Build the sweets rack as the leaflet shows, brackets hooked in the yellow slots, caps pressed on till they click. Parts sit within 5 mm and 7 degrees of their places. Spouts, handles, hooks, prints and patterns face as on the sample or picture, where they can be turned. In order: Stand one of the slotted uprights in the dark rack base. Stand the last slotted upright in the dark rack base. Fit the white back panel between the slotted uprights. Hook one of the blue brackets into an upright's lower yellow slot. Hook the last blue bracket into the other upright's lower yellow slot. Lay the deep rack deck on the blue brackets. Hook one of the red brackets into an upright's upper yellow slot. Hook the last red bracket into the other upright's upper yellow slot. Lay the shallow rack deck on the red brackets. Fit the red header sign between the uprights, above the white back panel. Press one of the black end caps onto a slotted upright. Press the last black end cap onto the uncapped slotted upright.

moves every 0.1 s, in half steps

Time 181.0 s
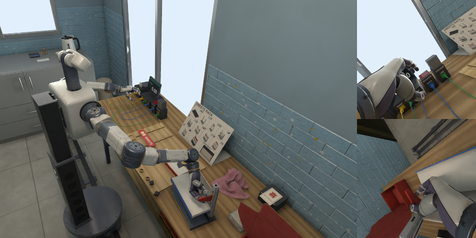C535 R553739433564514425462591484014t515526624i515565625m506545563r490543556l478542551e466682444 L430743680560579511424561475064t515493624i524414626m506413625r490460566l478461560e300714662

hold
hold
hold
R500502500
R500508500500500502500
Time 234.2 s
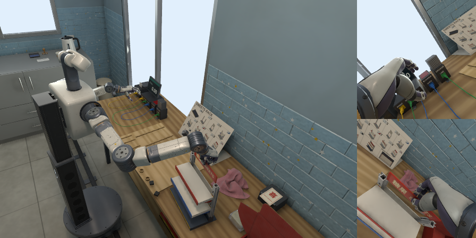C535 R552710464497600499580503560000t517542623i521557624m504554621r490540566l478539559e458683438 L430743680560579511424561476070t515495625i524411626m507411625r490460566l478461560e308742644

R498512500
R500512500
R500512500
hold
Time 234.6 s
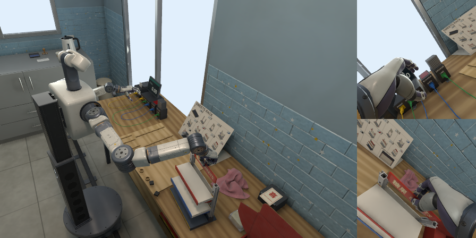C535 R552712464497600499580503560000t517542623i521557624m504554621r490540566l478539559e458683438 L430743680560579511424561476070t515495625i524411626m507411625r490460566l478461560e308742644

hold
hold
R500518500500500498500
R502536500
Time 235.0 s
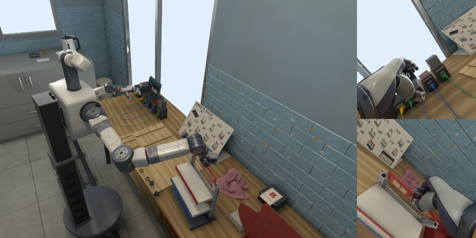C535 R552714464498600499580503560000t517542623i521557624m504554621r490540566l478539559e457683438 L430743680560579511424561476070t515495625i524411626m507411625r490460566l478461560e308742644

R502546500
R502542502502500500500
R502534500
R500526500
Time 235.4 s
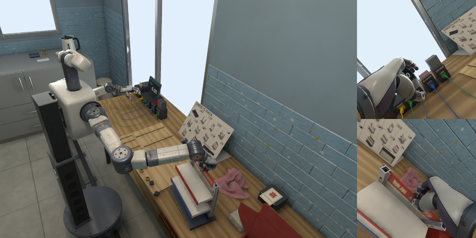C535 R552722464498600499580502560000t517542623i521557624m504554621r490540566l478539559e456683437 L430743680560579511424561476070t515495625i524411626m507411625r490460566l478461560e308742644

R500514500
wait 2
Rt501512496i500494498m500496498
Rt500504498i500498499m500499499
Rt500499500i500501500m500501500
Rt500497500i500503500m500503500
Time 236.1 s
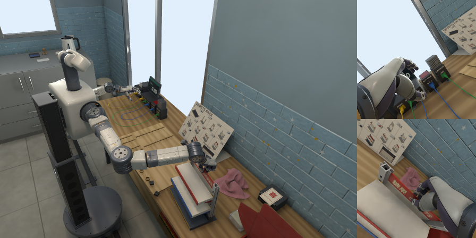C535 R552724464498600499580502560001t517541624i521558624m503554621r490540566l478539559e456683437 L429743680560579511424561476070t515495625i524411626m507411625r490460566l478461560e308742644

Rt500496500i499505500m500505500
R500502500t499478500i500518501m500519503
Rt498478500i502516501m501517503
Rt498484501i503510501m502513503
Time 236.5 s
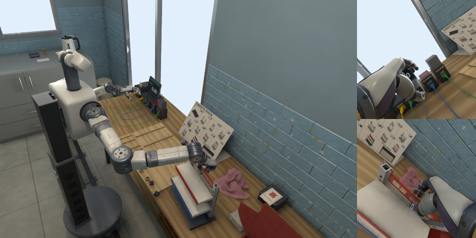C535 R552724464498600499580502560034t516523624i521573625m503570624r490540566l478539559e456683437 L430743680560579511424561476070t515495625i524411626m507411625r490460566l478461560e308742644

Rt499494500m502505501
hold
Rm501501500
Rm501501500
R500496500i500501500
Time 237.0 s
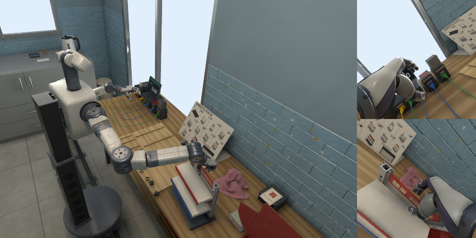C535 R552724464498600499580502560043t515517624i523576625m506576625r490540566l478539559e456683437 L430743680560579511424561476070t515495625i524411626m507411625r490460566l478461560e308742644

R500476500
R500454500
R500444500
R500450502
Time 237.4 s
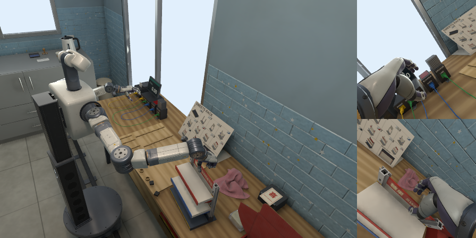C535 R552717464498600500580502560044t515517624i523577625m506576625r490540566l478539559e456683437 L430743680560579511424561476070t515495625i524411626m507411625r490460566l478461560e308742644

R502470502
R502488500
hold
hold
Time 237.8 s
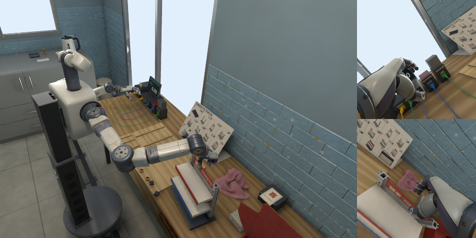C535 R553713464498600499580502560044t515517624i523577625m506576625r490540566l478539559e457682438 L430743680560579511424561476070t515495625i524411626m507411625r490460566l478461560e308742644

hold
B500498505
B499493519
B498488535
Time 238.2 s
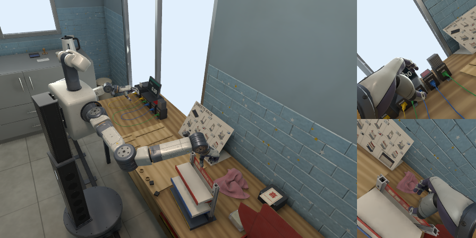C535 R556713470498600499578502563044t515517624i523577625m506576625r490540566l478539559e460682439 L425743681560579513425561473070t515495625i524411626m507411625r490460566l478461560e306742642

B498485543
B497487537
B498493520
hold
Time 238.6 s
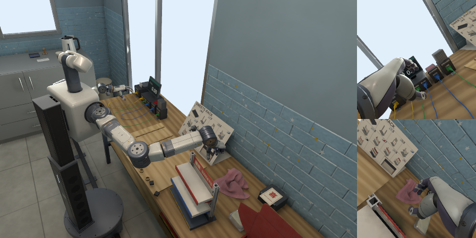C535 R564713483498600499572502570044t515517624i523577625m506576625r490540566l478539559e473682445 L415743682558579519428561467070t515495625i524411626m507411625r490460566l478461560e298742632

hold
hold
hold
hold
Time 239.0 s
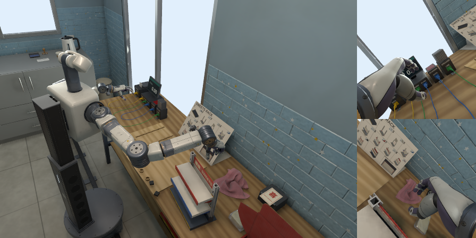C535 R563713483498600499572502569044t515517624i523577625m506576625r490540566l478539559e472682445 L415743683558579518428561467070t515495625i524411626m507411625r490460566l478461560e299742632

R490508521498500502500t500502500i500499500
R477516548496500503500t500508499i500496499m500497499r500500499l501500499
R466526573495498503500t500504500i500498500m500499500l501500500
R459532588493498506500t500510498i500495499m500495499r500500498l500500499
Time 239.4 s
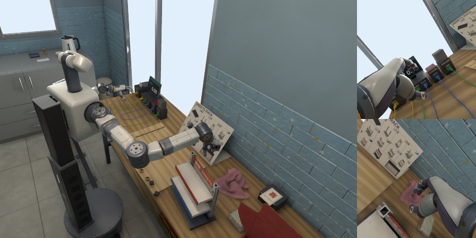C535 R559717493496600496571505570036t515522624i523574625m506574625r490540565l479539559e472682445 L415743683558579518428561467070t515495625i524411626m507411625r490460566l478461560e299742632

R455534597493498506500t500501500i500499500m500500501r500500501l500500501
R454536600491500506500t500508499i500496500m500496500r500500499l500500499
R454536600491500508500t500494502i500501501m500501501r500500501l500500501
R452536602493500508500t500494501
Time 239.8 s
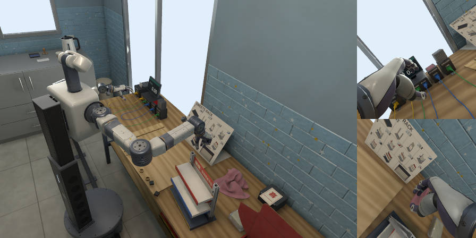C535 R549724513491599490571513569032t515525624i523572625m506572625r490540565l478539559e474681447 L415743683558579519428561467070t515495625i524411626m507411625r490460566l478461560e299742632

R451540598495500505500
R448546593495500505500
R442552584495504505500
R438558576496508503500
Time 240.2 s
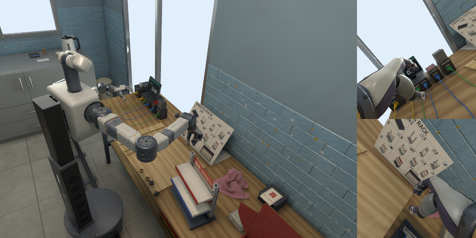C535 R538734531488598487571518568037t515520624i523573626m506573625r490540566l478539560e480680453 L415743683558579519428561467070t515495625i524411626m507411625r490460566l478461560e299742632

R432566564500512500500
R429574552502514500500
R426578538504516499500
R424582526505520497500
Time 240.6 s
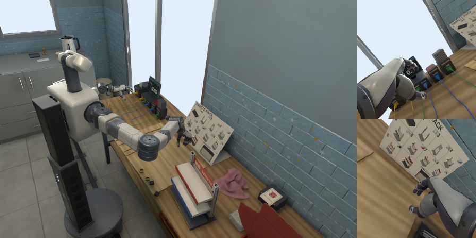C535 R524748541488599489578517560037t515520624i523573626m506573625r490540566l478539560e482681455 L415743683558579518428561467070t515495625i524411626m507411625r490460566l478461560e299742632

R421582504507526494500
R421580484507532494500
R426572460507536494500
R433566445507540494500
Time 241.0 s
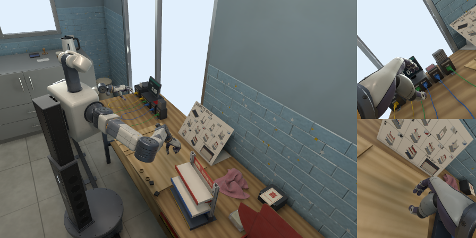C535 R509764537490599496590511542037t515520624i523573626m506573625r490540566l478539560e480681453 L415743683558579518428561467070t515495625i524411626m507411625r490460566l478461560e299742632

R440556429507542494500e468500464 Le500500500
R449542421507540494500
R457528413505540495500
R463518404501540496500
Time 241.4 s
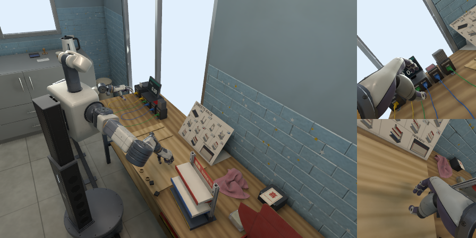C535 R499772521494600502599506516037t515520624i523573626m506573625r490540566l478539560e472681445 L415743683558579518428561467070t515495625i524411626m507411625r490460566l478461560e299742632

R472504398499540496500
R477494392499540496500
R482484387497540496500e408478444
R484480387495540497500
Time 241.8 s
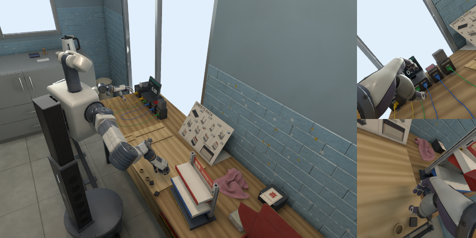C535 R494770499497600503599503488037t515520624i523573626m506573625r490540566l478539560e457676435 L415743683558579518428561467070t515495625i524411626m507411625r490460566l478461560e299742632

R487478388495540497500
R487480388496540499500
R488486396498536498500
R489494410497532496500
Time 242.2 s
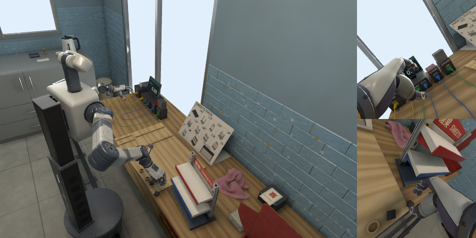C535 R492767478499600501593501462037t515520624i523573626m506573625r490540566l478539560e439670427 L415743683558579518428561467070t515495625i524411626m507411625r490460566l478461560e299742632

R494516442498520498500
R498532472498510500500
R501528494
R502514500
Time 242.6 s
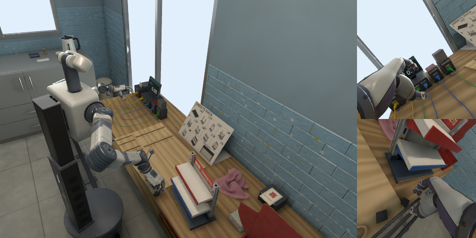C535 R491771472500600500590500456037t515520624i523573626m506573625r490540566l478539560e436670427 L415743683558579518428561467070t515495625i524411626m507411625r490460566l478461560e299742632

R500502500
hold
hold
hold
